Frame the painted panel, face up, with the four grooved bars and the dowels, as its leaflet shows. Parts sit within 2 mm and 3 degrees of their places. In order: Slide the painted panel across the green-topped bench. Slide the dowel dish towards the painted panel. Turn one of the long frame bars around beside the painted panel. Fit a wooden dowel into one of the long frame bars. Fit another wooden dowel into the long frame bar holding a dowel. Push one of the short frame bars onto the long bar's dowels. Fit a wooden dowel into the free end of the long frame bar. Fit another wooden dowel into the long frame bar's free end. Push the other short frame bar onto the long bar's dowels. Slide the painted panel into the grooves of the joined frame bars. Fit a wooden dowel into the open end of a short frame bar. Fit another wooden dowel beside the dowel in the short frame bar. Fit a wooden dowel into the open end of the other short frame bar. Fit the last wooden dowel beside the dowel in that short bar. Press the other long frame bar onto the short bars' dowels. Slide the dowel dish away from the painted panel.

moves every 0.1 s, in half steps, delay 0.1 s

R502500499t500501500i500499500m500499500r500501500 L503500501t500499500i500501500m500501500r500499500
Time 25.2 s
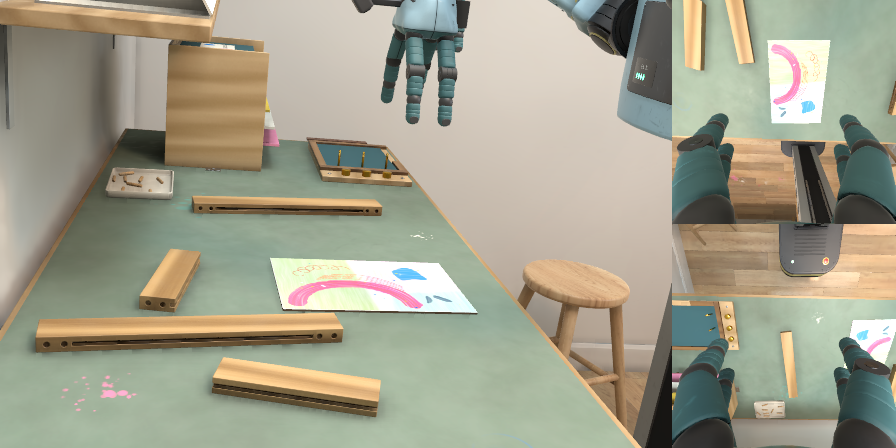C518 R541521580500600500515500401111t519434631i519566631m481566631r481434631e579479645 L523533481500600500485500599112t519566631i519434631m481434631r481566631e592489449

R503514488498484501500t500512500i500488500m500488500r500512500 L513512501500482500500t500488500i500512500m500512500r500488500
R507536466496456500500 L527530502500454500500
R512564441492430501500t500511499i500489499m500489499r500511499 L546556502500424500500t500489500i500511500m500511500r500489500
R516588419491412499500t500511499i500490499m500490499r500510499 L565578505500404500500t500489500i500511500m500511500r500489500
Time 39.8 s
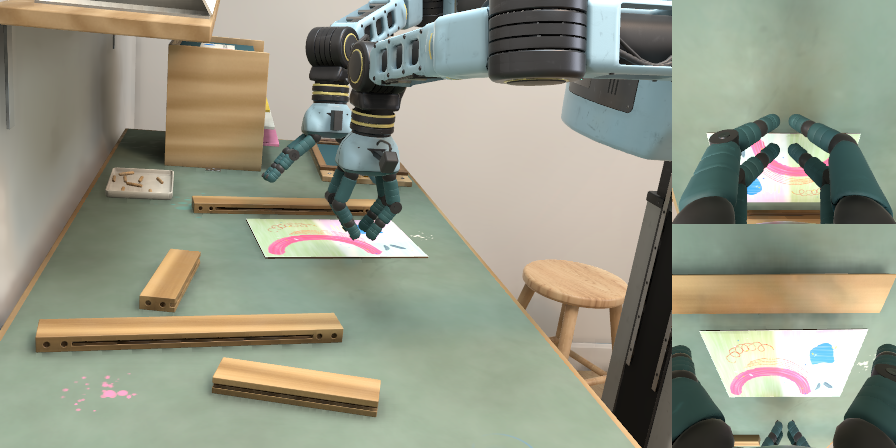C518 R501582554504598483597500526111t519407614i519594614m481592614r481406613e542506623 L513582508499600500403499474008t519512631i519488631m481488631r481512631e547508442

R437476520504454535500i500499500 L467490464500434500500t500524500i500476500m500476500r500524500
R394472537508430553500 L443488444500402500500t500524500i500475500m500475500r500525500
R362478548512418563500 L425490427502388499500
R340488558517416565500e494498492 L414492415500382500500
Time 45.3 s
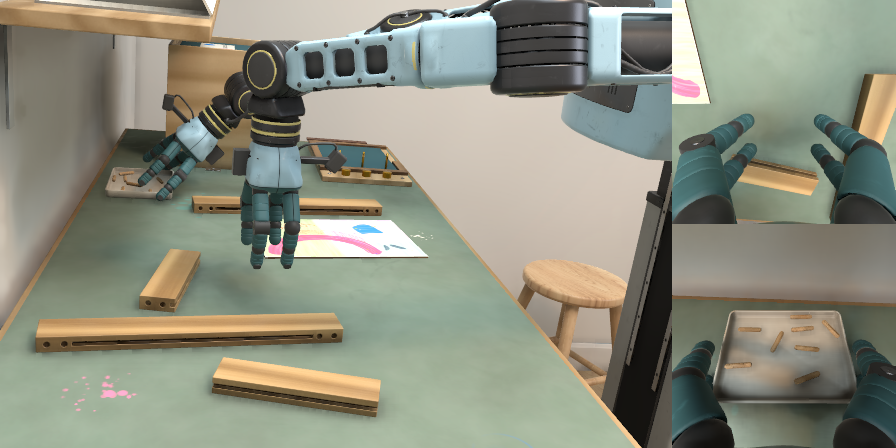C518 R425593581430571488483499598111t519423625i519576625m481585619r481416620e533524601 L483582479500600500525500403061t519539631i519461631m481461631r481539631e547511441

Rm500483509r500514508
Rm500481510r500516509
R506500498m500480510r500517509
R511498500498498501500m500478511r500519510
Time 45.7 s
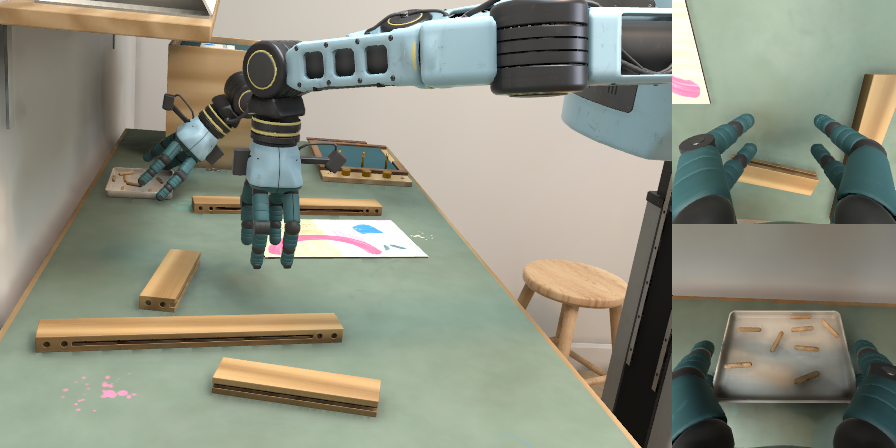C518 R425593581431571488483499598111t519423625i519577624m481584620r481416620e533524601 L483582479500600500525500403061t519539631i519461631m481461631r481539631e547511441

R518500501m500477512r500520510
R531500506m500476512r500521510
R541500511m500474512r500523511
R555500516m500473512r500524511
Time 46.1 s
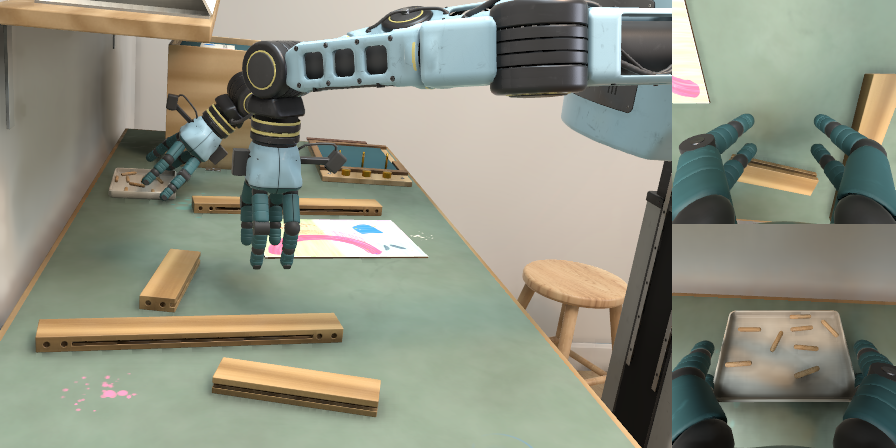C518 R427592581430571487482500598111t519423625i519577624m481583621r481417621e534523604 L483582479500600500525500403061t519539631i519461631m481461631r481539631e547511441

R567502519500498500500m500472512r500525511e525468570
R579502523m500471513r500527512
R592502526497496499500m500470513r500528512
R602502530497496499500m500468513r500529512
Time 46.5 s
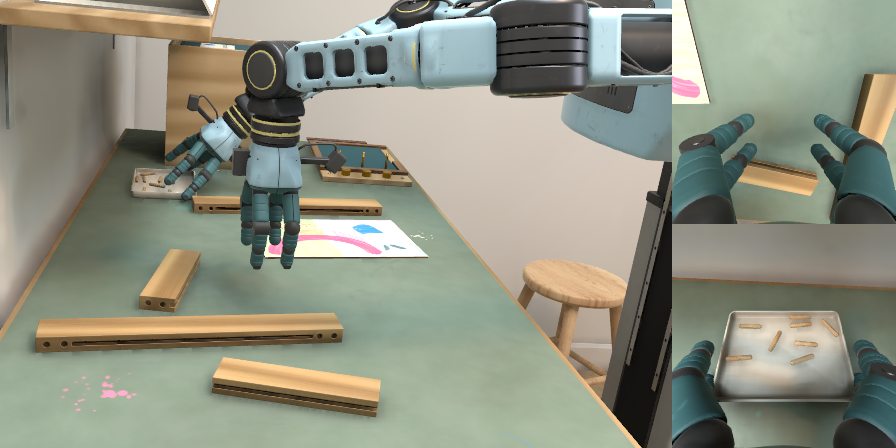C518 R436592584430570487481499598111t519423625i519577624m481583621r481417621e538518614 L483582479500600500525500403061t519539631i519461631m481461631r481539631e547511441

R612502533m500467513r500531513
R622502537497496499500m500466513r500532513
R632502539497496499500m500465513r500533513
R640502542498494501500m500463513r500534513
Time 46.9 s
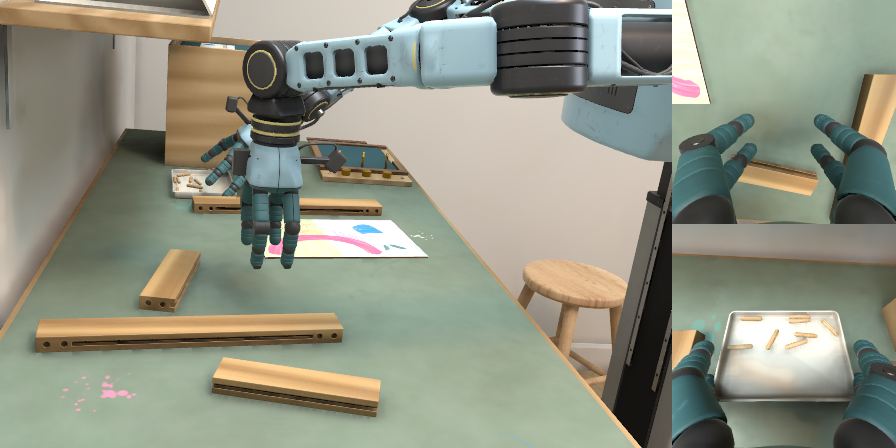C518 R453592589431571486479499598111t519423625i519577624m481583621r481417621e548517629 L483582479500600500525500403061t519539631i519461631m481461631r481539631e547511441

R642502542498494501500m500462513r500536513
R637502541m500461513r500537513
R628504539499496498500m500460513r500538513
R617504535499496498500r500539513
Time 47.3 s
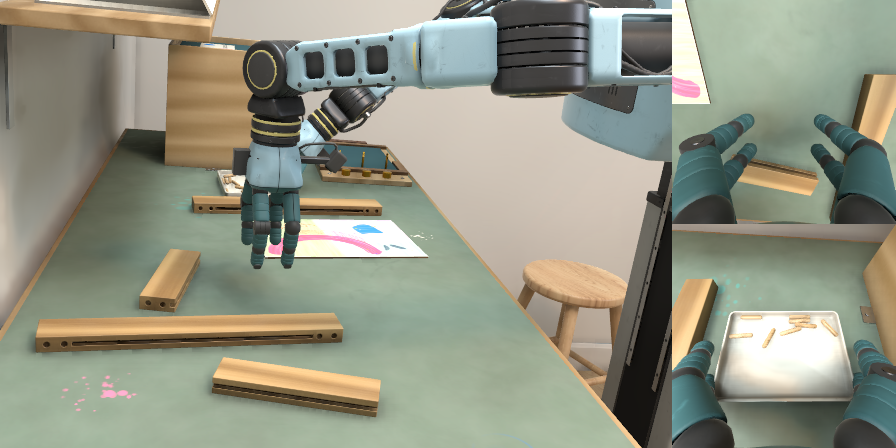C518 R474592596431570484476499597111t519423625i519577624m481582622r481417621e565515642 L483582479500600500525500403061t519539631i519461631m481461631r481539631e547511441

R602504530499496498500m500458513r500540513
R573504523m500457513r500542513
R542504512r500543513
R519504505m500456513r500544513
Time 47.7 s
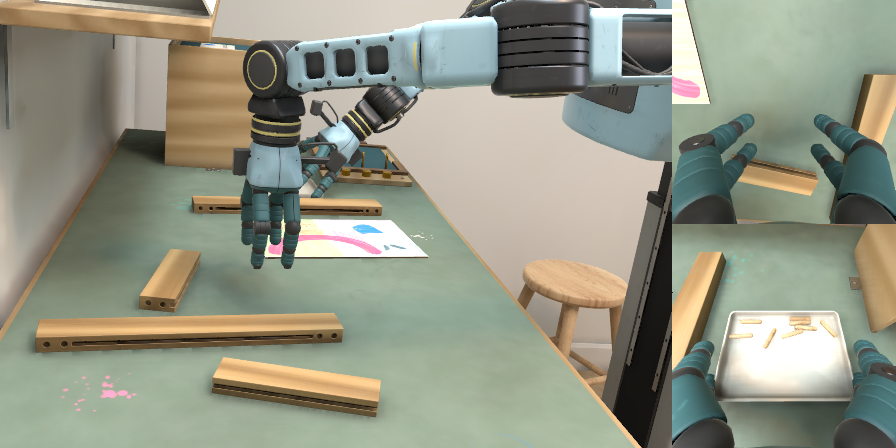C518 R489592600431571483475499597111t519423625i519577624m481582622r481418621e579513648 L483582479500600500525500403061t519539631i519461631m481461631r481539631e547511441

Rm500455513r500545513
hold
Rm500454513r500546513
Rm500453513r500547513
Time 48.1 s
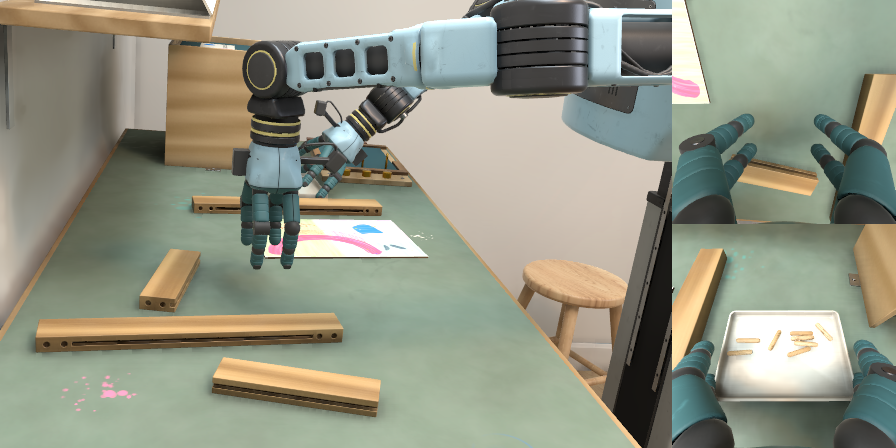C518 R490592601432571482474499597111t519423625i519577624m481582622r481418621e581512648 L483582479500600500525500403061t519539631i519461631m481461631r481539631e547511441

R503504501498500501500r500548513
Rm500452513
Rr500549513
Rm500451514
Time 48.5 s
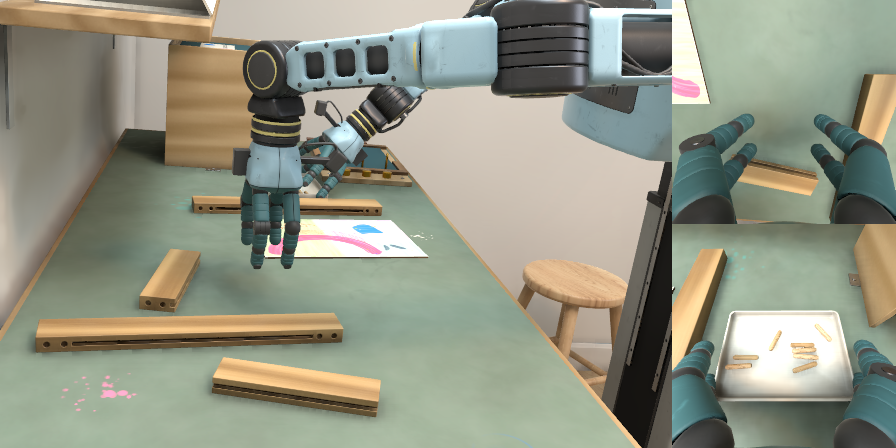C518 R490592601432571482474500597111t519423625i519577624m481582622r481418621e581512648 L483582479500600500525500403061t519539631i519461631m481461631r481539631e547511441

hold
hold
hold
hold
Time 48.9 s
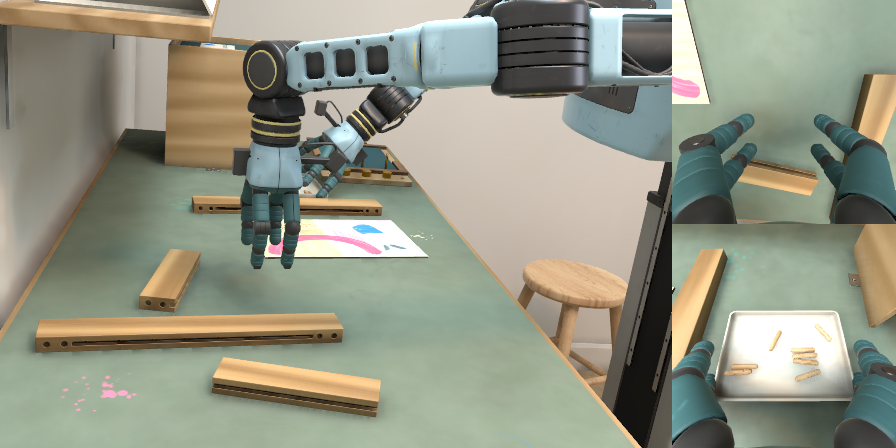C518 R490592601432571482474500597111t519423625i519577624m481582622r481418622e581512648 L483582479500600500525500403061t519539631i519461631m481461631r481539631e547511441

hold
hold
Rt500492494i500508495m500460513r500540513
Rt500484489i500516489m500472513r500528513
Ri500515490m500475513r500525513
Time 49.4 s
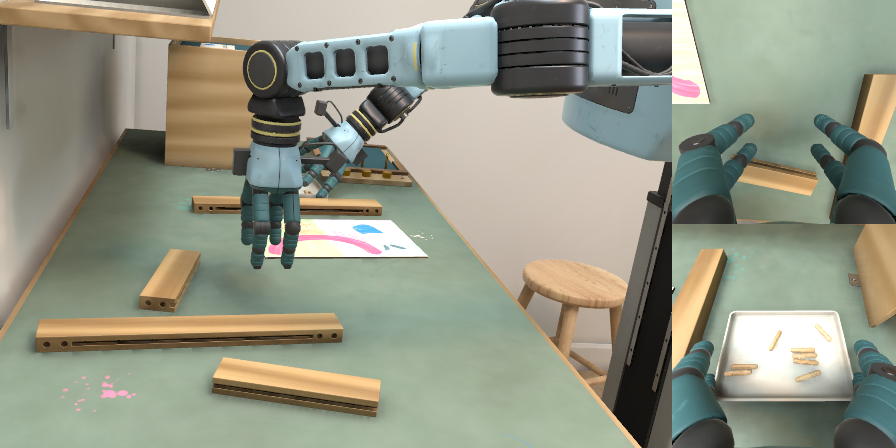C518 R490592601432571482474500597111t519422624i519577624m481582622r481418621e581512648 L483582479500600500525500403061t519539631i519461631m481461631r481539631e547511441

Rm500477512r500523512
Rm500479512r500521512
Rm500481510r500518510
Rm500484510r500516510
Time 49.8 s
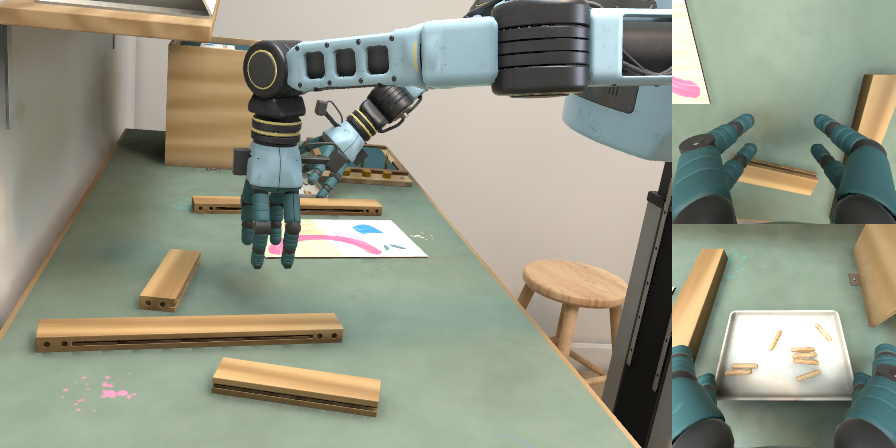C518 R490592601432571482474500597111t519407614i519592614m481584622r481417622e581512648 L483582479500600500525500403061t519539631i519461631m481461631r481539631e547511441

Rm500486508r500514508
R502502499m500488507r500512507
R500486500m500490506r500510506
R500468500m500492505r500508504
R501452502m500494504r500505503
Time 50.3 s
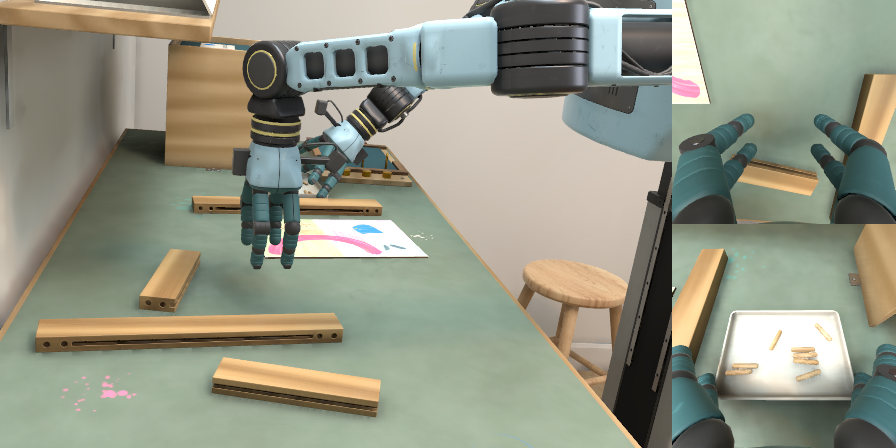C518 R490591601432571482474500597111t519407614i519593614m481583622r481417622e581512648 L482582479500600500525500403061t519539631i519461631m481461631r481539631e547512441

R503442501m500498501r500501501
R504438498m500509494r500491494
R503442497m500513490r500487491
R501458497m500512490r500488490
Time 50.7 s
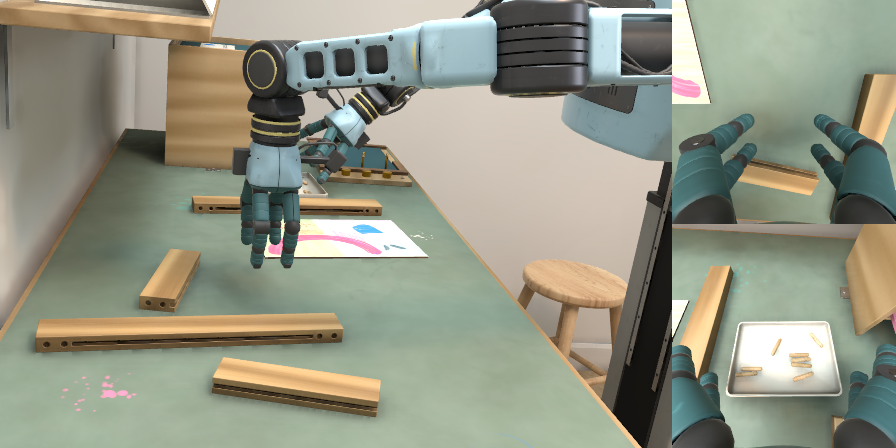C518 R490584601432571482475500597111t519407614i519593614m481581624r481419624e585510649 L483582479500600500525500403061t519539631i519461631m481461631r481539631e547511441

hold
hold
hold
Rm500501499
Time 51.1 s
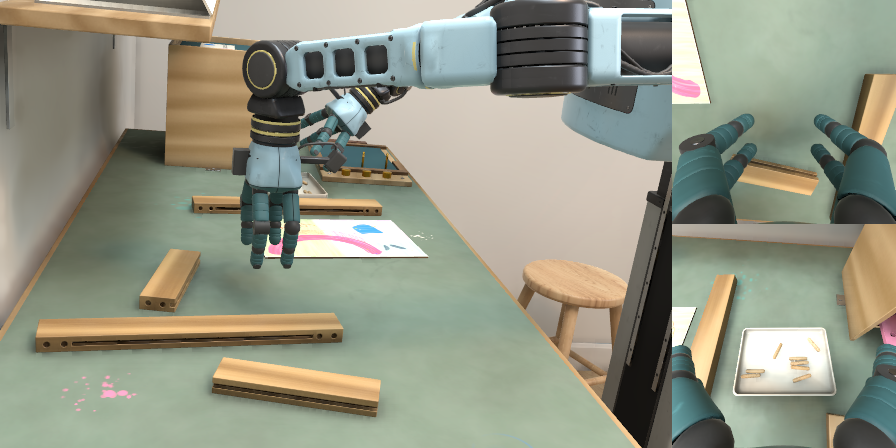C518 R490579601432571482474500597111t519407614i519593614m481592615r481407614e587509649 L482582479500600500525500403061t519539631i519461631m481461631r481539631e547511441

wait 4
R500498500
hold
hold
hold
B500501500
B500509500
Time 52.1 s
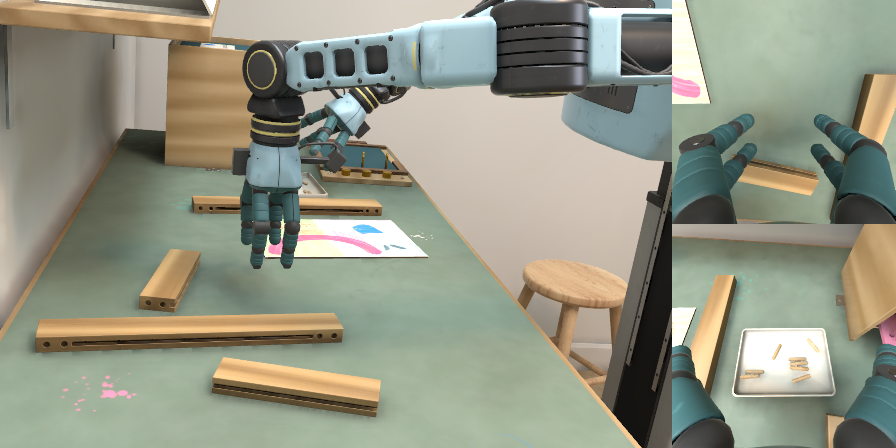C518 R490579601432571482474500597111t519407614i519593614m481592615r481407614e587509649 L482582479500600500525500403061t519539631i519461631m481461631r481539631e547511441

B500524500
B500540501
B500551501
B499556501
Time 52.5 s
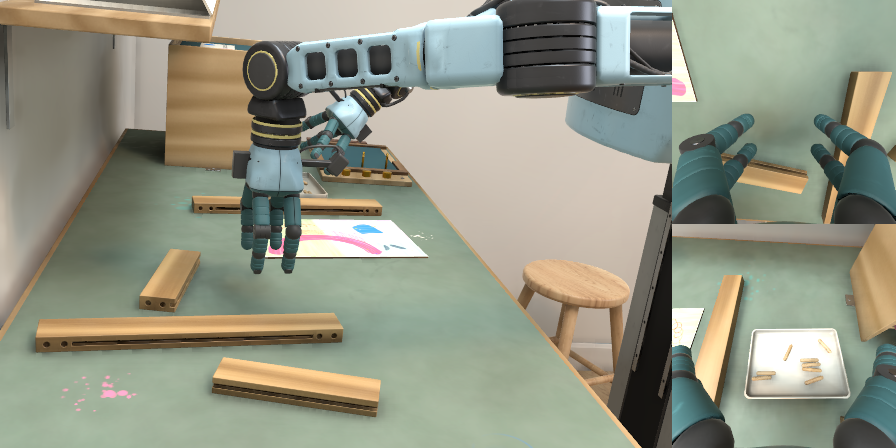C518 R491579594432571481474501597111t519407614i519593614m481592615r481407614e588509641 L483582472500600499525499403061t519539631i519461631m481461631r481539631e548511432

B499554500
R502502506 L502498506500500500500 B500546500
B500532500
B500515501
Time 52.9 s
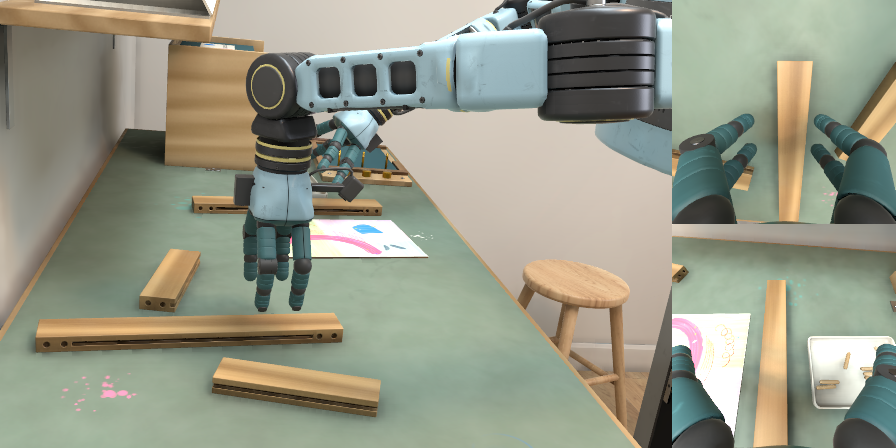C518 R494578570432571482474500597111t519407614i519593614m481592615r481407614e591509619 L487582448500600500525500403061t519539631i519461631m481461631r481539631e551511410

hold
hold
hold
L503498497
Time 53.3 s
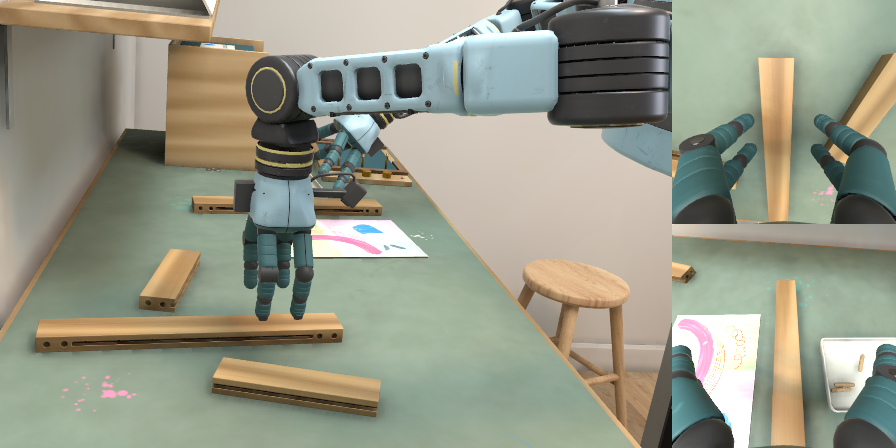C518 R494579567432571482474500597111t519407614i519593614m481592615r481407614e591509615 L487582445500600500525500403061t519539631i519461631m481461631r481539631e552512406

hold
hold
hold
hold
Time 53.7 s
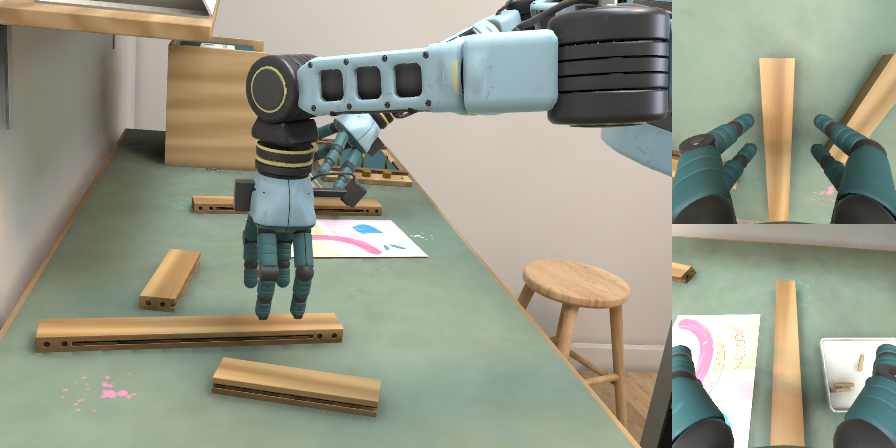C518 R494579566432571482474500597111t519407614i519593614m481592615r481407614e591509615 L487582445500600500526500403061t519539631i519461631m481461631r481539631e552511406

L497516503
L492532506
L492544506
L493546505
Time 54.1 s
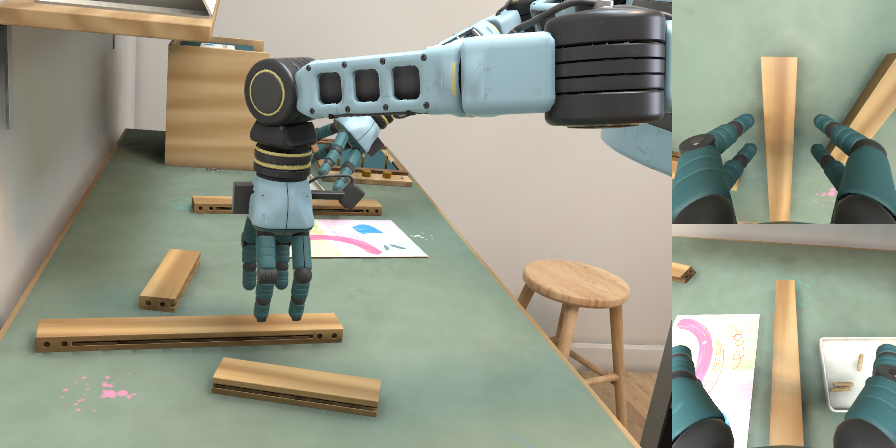C518 R494579567432571481474500597111t519407614i519593614m481592615r481407614e591509615 L487584445500600500526500403061t519539631i519461631m481461631r481539631e552513408

L499544503
L502540499
L504528498
hold
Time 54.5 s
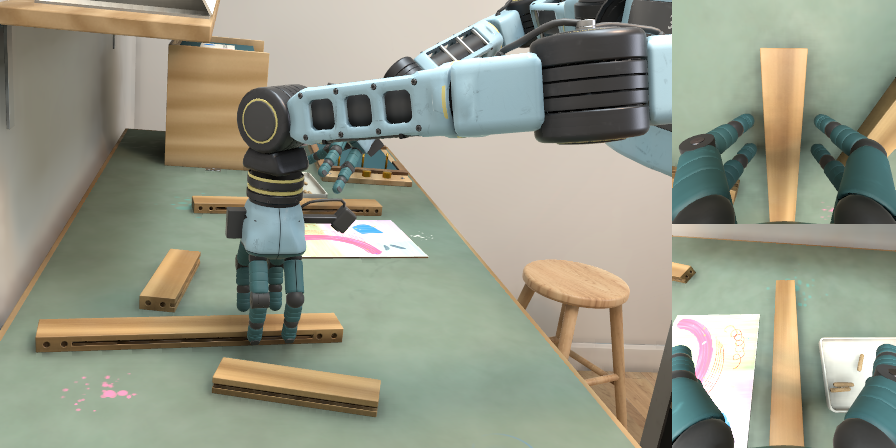C518 R494579567432571481474500597111t519407614i519593614m481592615r481407614e591509615 L486591446500600500526500403061t519539631i519461631m481461631r481539631e551516411

L502506499
hold
hold
hold
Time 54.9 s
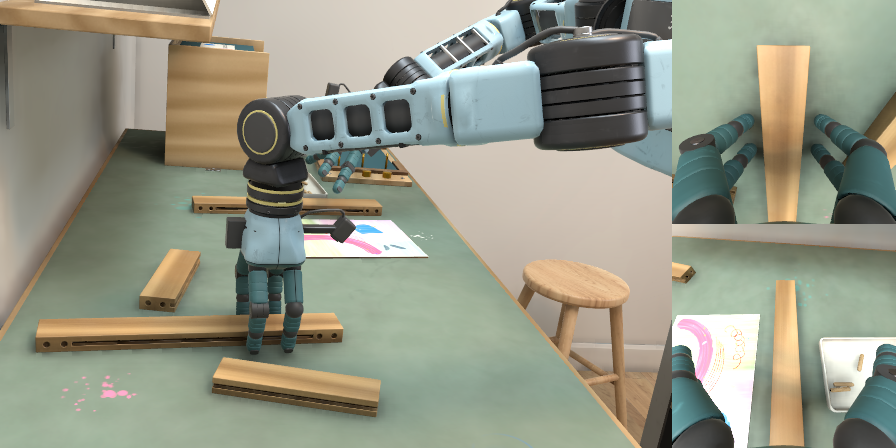C518 R494579567432571481474500597111t519407614i519593614m481592615r481407614e591509615 L485593446500600500525500403061t519539631i519461631m481461631r481539631e551517411

Lt500494500i500506500m500506500r500494500
Lt500488500i500512500m500512500r500488500
Lt500488500i500512500
Lt500496500i500504500m500505500r500496500
Lt500491498i500514497m500514497r500486497
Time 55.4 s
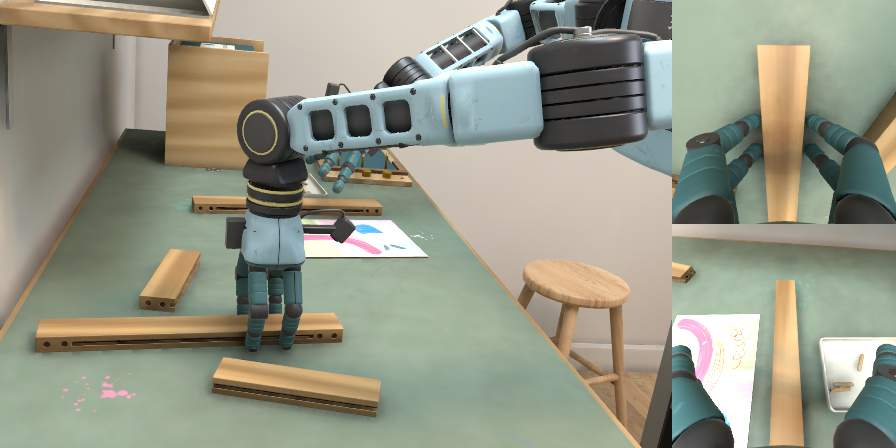C518 R494579567432571481474500597111t519407614i519593614m481592615r481407614e591509615 L485593446500600500525500403043t519529631i519470631m481470632r481530631e551517411

Lt500480494i500530489m500530489r500470489
Lt500470487i500543477m500544477r500457477
Lt500469485i500545474m500545474r500456474
Lt500471487i500544475m500544475r500458476
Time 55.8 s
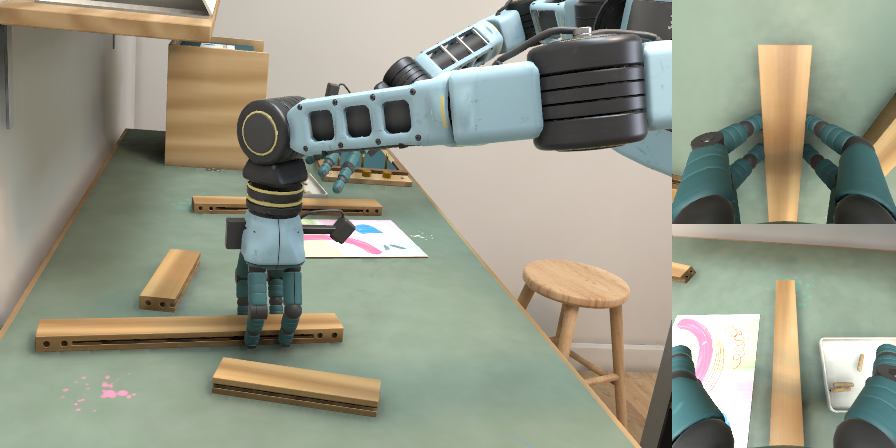C518 R494579567432571481474500597111t519407614i519593614m481592615r481407614e591509615 L485594446500600500525500403035t519525630i519474631m481474631r481525631e551518411

Lr500459477
Lt500472488
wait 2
L504486498
L504474500500504500500
L513456505500514500500
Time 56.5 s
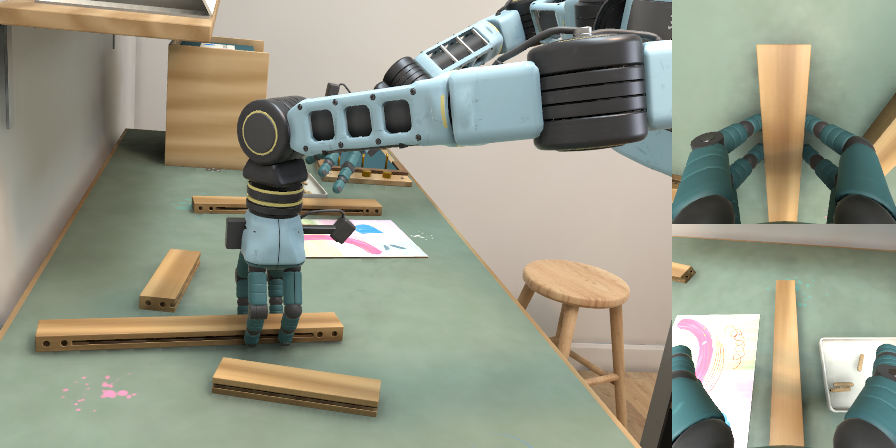C518 R494579567432571481474500597111t519407614i519593614m481592615r481407614e591509615 L485593446500600500525500403034t519524630i519474631m481474631r481525630e551517411

L522446510500528500500
L527450512500558500500
L530464513500588500500
L528478514500610500500
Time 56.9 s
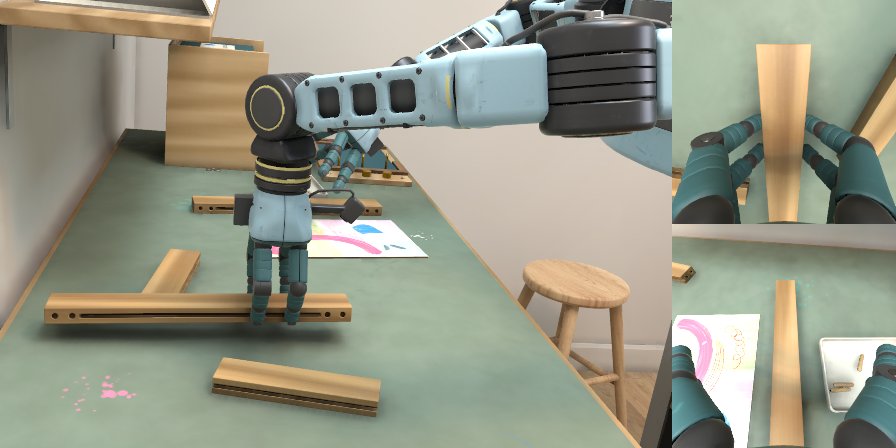C518 R494579567432571481474500597111t519407614i519593614m481592615r481407614e591509615 L488586448500600500513500401034t519524630i519474631m481474631r481525630e551514408

L528488514500620500500
L528492514500622500500
L530494515500624500500
L530496515502624499500
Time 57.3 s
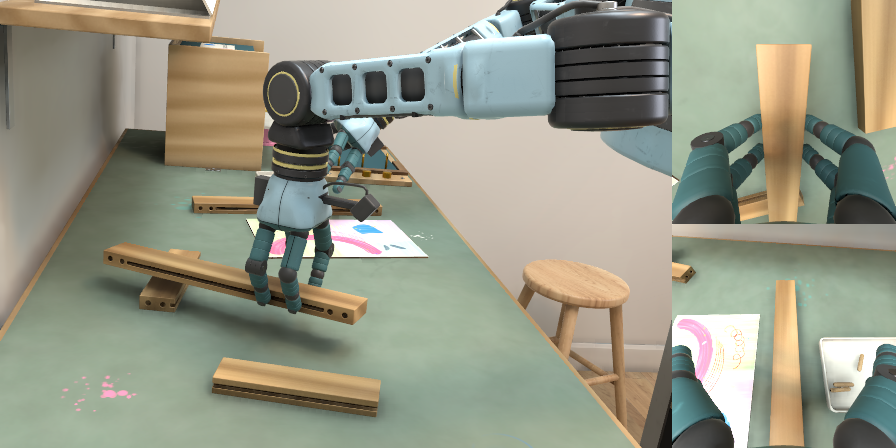C518 R494579567432571481474500597111t519407614i519593614m481592615r481407614e591509615 L492584450500600500453500411034t519524630i519474631m481474631r481525630e552512406

L531498517502624499500
L530500515502624499500
L530504515501624502500
L530506515501624502500
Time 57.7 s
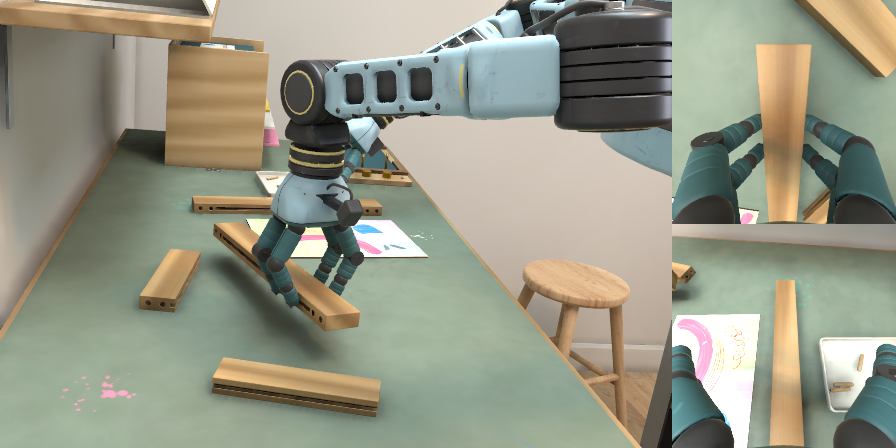C518 R494579567432571481474500597111t519407614i519593614m481592615r481407614e591509615 L496584453500600500408500460034t519524630i519474631m481474631r481525630e553512404

L530506515502624499500
L530508515502624499500
L528508514502624499500e498498501
L528512514502624499500
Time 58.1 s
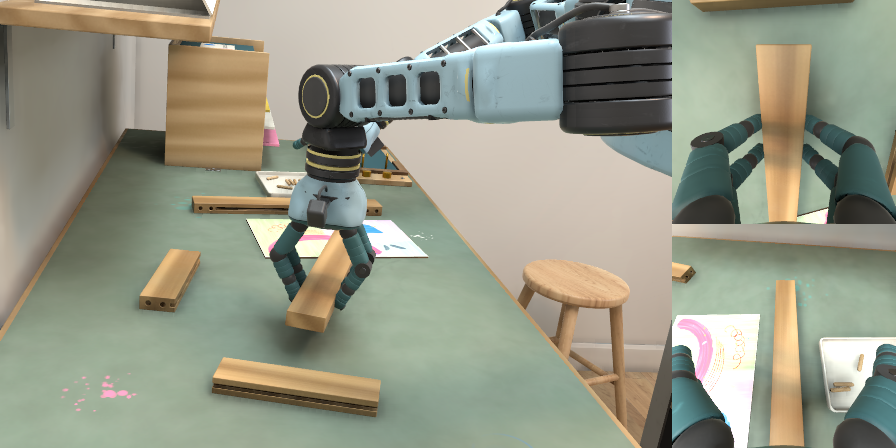C518 R494579567432571481474500597111t519407614i519593614m481592615r481407614e591509615 L501585455500600500403500526034t519524630i519474631m481474631r481525630e554512402

L525512513502624499500
L524514511502622499500
L522516510502614499500
L521524508502582499500
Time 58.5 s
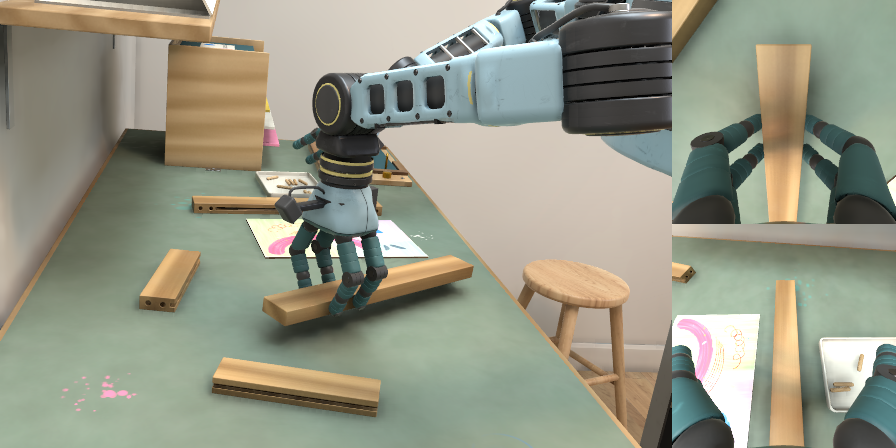C518 R494579567432571481474500597111t519407614i519593614m481592615r481407614e591509615 L504587458500600500440500580034t519524630i519474631m481474631r481525630e554512402

L518530507502548499500
L513530505
L508522503
L504514500
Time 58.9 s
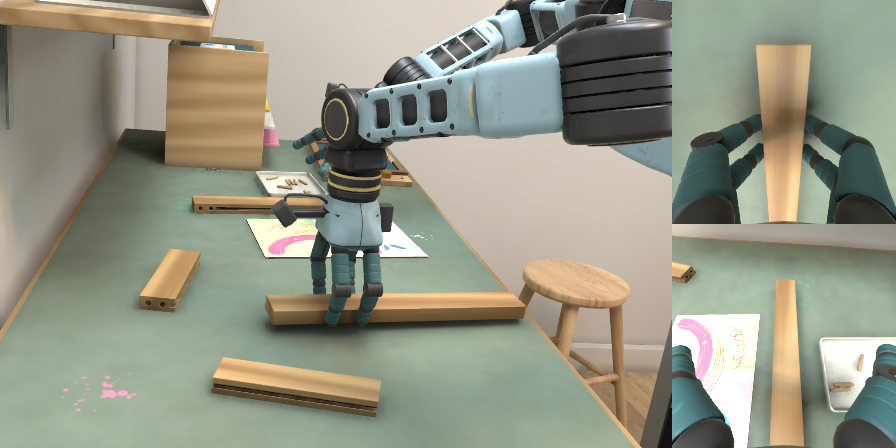C518 R494579567432571481474500597111t519407614i519593614m481592615r481407614e591509615 L507591459500600500472500596034t519524630i519474631m481474631r481525630e554514402

hold
hold
L504498498500500500500
hold
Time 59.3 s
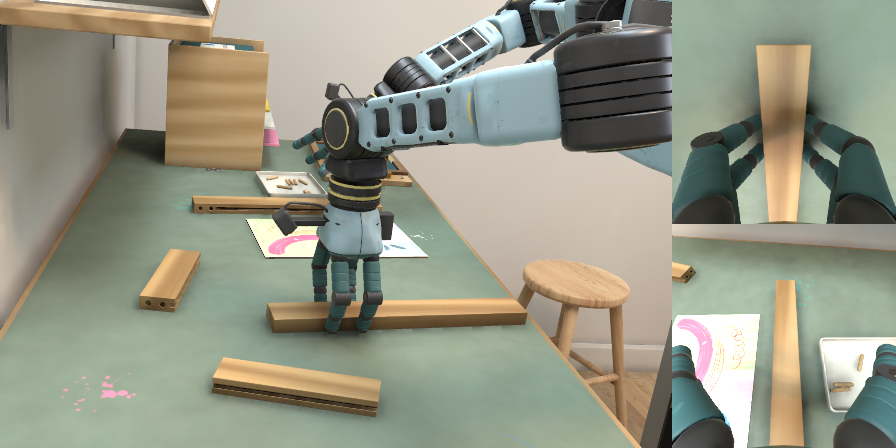C518 R494579567432571481474500597111t519407614i519593614m481592615r481407614e591509615 L507593459500600500473500596034t519524630i519474631m481474631r481525630e554515403

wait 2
L501500497t500486495i500525491m500524491r500477492
Lt500499500i500499500m500501500r500501500
Lt500502500i500498500m500498500r500502500
L502498499t500503500i500496500m500496500r500504500
Lt500507500i500493500m500493500r500507500
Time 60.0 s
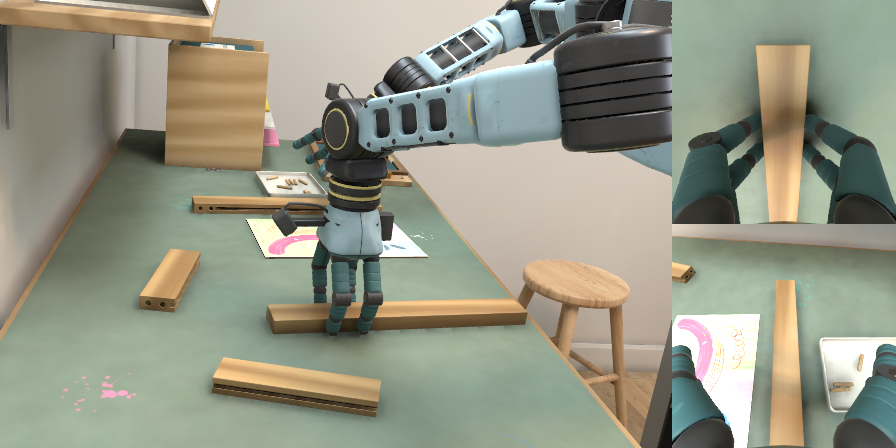C518 R494579567432571481474500597111t519407614i519593614m481592615r481407614e591509615 L507594459500600500473500596040t519527630i519471631m481471631r481527631e554515403

Lt500509501i500493500m500493500r500508500
Lt500506501i500496500m500495500r500506500
Lm500498500
hold
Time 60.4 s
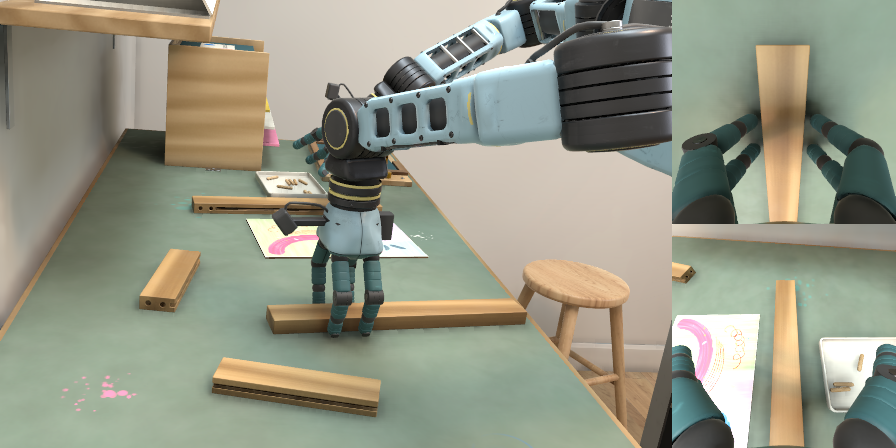C518 R494579567432571481474500597111t519407614i519593614m481592615r481407614e591509615 L507593459500600500473500596054t519535631i519465631m481465631r481535631e554515403

hold
L502488499
L502466499
L502446499
L504434498
L503440497
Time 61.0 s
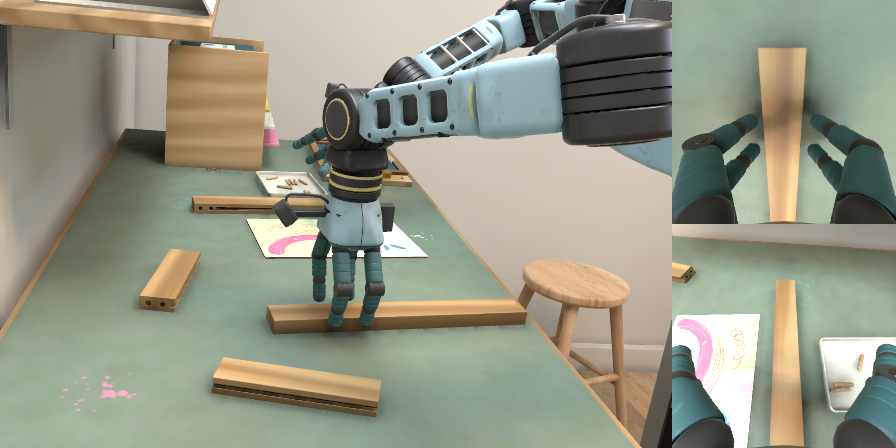C518 R494579567432571481474500597111t519407614i519593614m481592615r481407614e591509615 L507590459500600500473500596054t519535631i519465631m481465631r481535630e554514402

L504460498
hold
hold
hold
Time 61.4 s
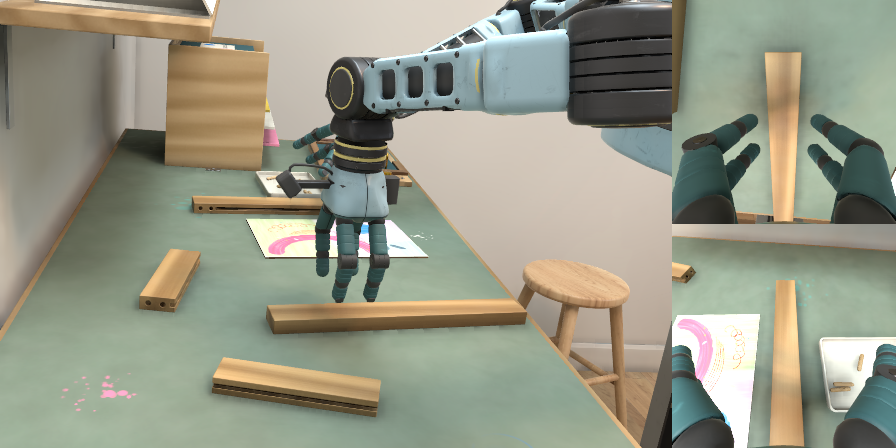C518 R494579567432571481474500597111t519407614i519593614m481592615r481407614e591509615 L507582459500600500473500596054t519535631i519465631m481465631r481535630e554510401

L501498497
hold
Rt500501501i500499501m500500501r500501501
Rt500507506i500493506m500494505r500507506
Rt500517512i500483512m500483512r500517512
Rt500523514i500477514m500477514r500523514
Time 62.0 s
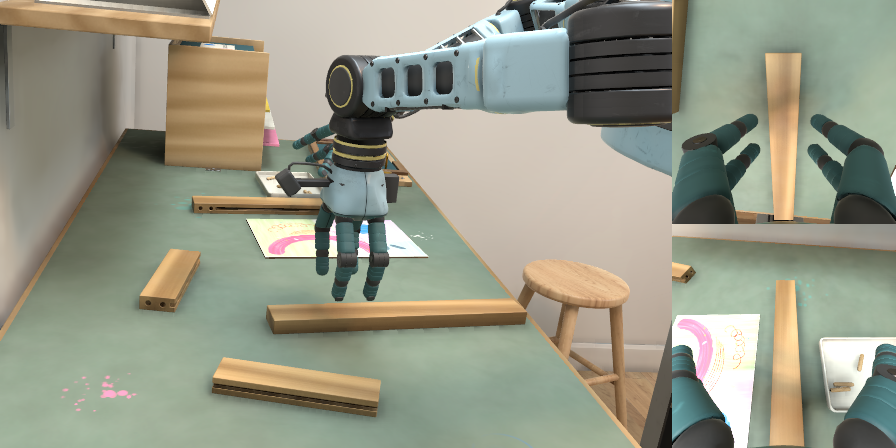C518 R494579567432571481474500597111t519409616i519591616m481592616r481408616e591509615 L507582459500600500473500596054t519535631i519465631m481465631r481535630e554510401

Rt500519511i500480512m500479512r500521512
Ri500487507
Rr500507503
hold
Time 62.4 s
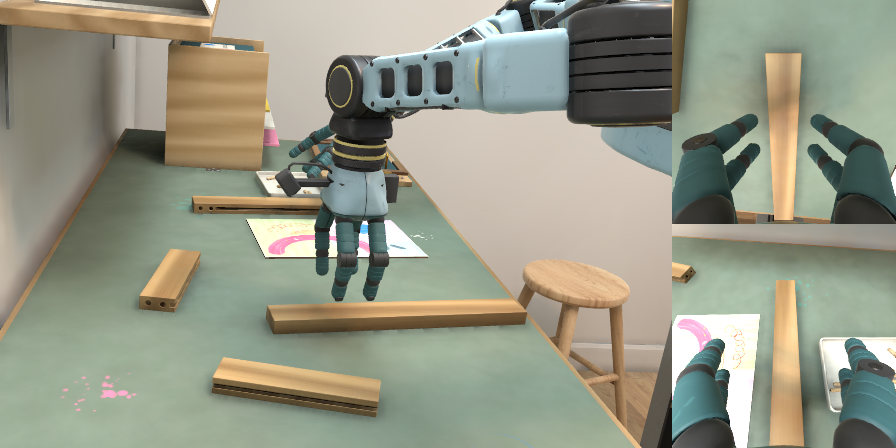C518 R494579567432571481474500597111t519432630i519569630m481569630r481431630e591509615 L507582459500600500473500596054t519535631i519465631m481465631r481535630e554510401

Rm500499500
R498496512500506485500t500512500i500487500m500488500r500512500 L499492494508512503500t500495500i500505500m500505500r500495500
R493492534498514460500 L494476487523536508500
R485492561497524432500t500511500i500489500m500489500r500511500 L485470476539562516500t500495500i500505500m500505500
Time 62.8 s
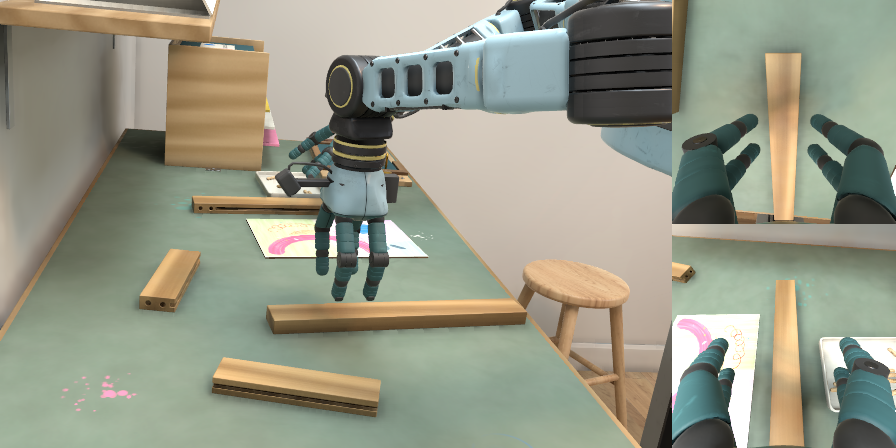C518 R494579567432571482475501597111t519437632i519564632m481563632r481437632e591509615 L507582459500600501474499597052t519534631i519466631m481466631r481534631e554510400

R482500584495530413500t500510499i500490499m500490499r500510499 L477474466551582524500t500495500i500505500m500505500r500495500
R481510593497532406500t500511499i500489499m500489499r500511499 L469486457558594534500t500495500i500505500m500505500
R480520596499534407500t500511494i500489495m500489495r500511495 L464500452560598544500t500495500i500505500m500505500r500496500
R483528588504534413500t500514486i500488488m500488488r500512488 L459512450560596555500t500495500i500505500m500505500r500496500
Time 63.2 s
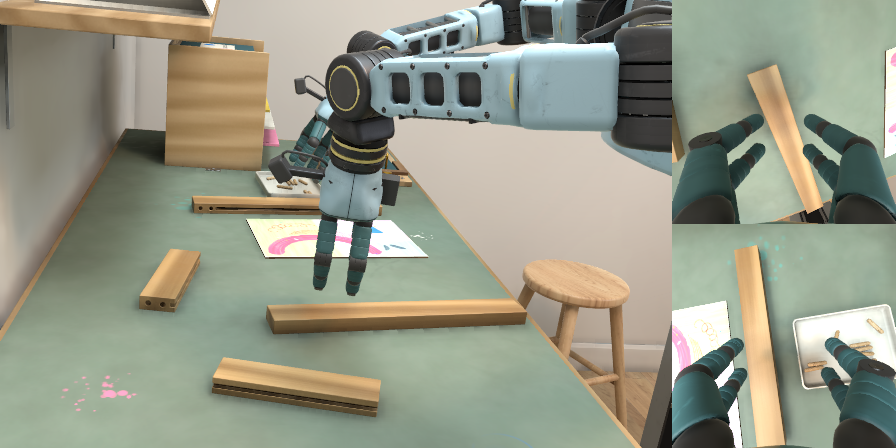C518 R492580578458590488489508599084t519450631i519551631m481551631r481449631e581510613 L505578456496598521506479598041t519528631i519471631m481471631r481529631e561513389

R484534574509532420500t500516483i500483483m500483483r500517483 L457522451561592565500t500495500i500505500m500505500r500496500
R489536555511528434500t500513486i500486485m500486485r500514485 L458532453558588575500t500495500i500505500m500505500r500496500
R494538537512520451500t500509491i500490489m500490489r500510489 L461540460557582582500t500495500i500504500m500505500r500496500
R499532522511514469500t500508495i500492493m500492493r500508493 L466546471550568581500t500495500i500504500m500505500r500496500
